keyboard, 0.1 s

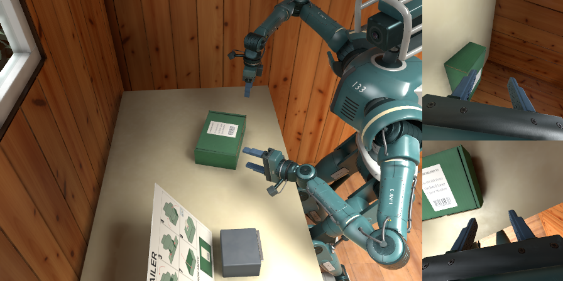R 137 842 1192, -4 100 0, 23 1 97, 60. L 111 870 834, -80 19 57, -20 -98 4, 60. Base. Camera 1023, -1 69 73, 100 2 0

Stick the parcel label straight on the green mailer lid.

R> d1 r1
